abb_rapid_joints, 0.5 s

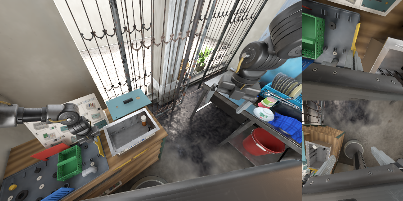R joints 145 54 -126 139 -75 28 -156, 359 -351 461, 0 0 -100, -58 -81 0, 110. L joints 84 41 -123 108 -56 -15 -4, 436 305 125, 0 0 -100, 38 -92 0, 3. Torso joints 926. Base. Camera 129 -12 800, 66 -10 -74, -15 -99 0
T_ROB_R: MoveAbsJ [144.8,54.1,-126.4,138.7,-74.7,27.6,-156.0], vmax, fine, tool0;
T_ROB_R: g_MoveTo 110.0;
T_ROB_L: MoveAbsJ [83.9,40.8,-122.7,107.7,-55.7,-15.2,-4.1], vmax, fine, tool0;
T_ROB_L: g_MoveTo 3.0;
Set_torso [925.9];
Set_base [0.0,0.0,0.0];

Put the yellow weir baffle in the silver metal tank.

T_ROB_R: MoveAbsJ [144.9,54.1,-126.4,138.5,-74.8,27.7,-156.2], vmax, fine, tool0;
T_ROB_L: MoveAbsJ [98.0,40.1,-119.5,118.9,-65.6,-6.1,8.3], vmax, fine, tool0;
T_ROB_L: g_MoveTo 0.3;
Set_torso [925.0];
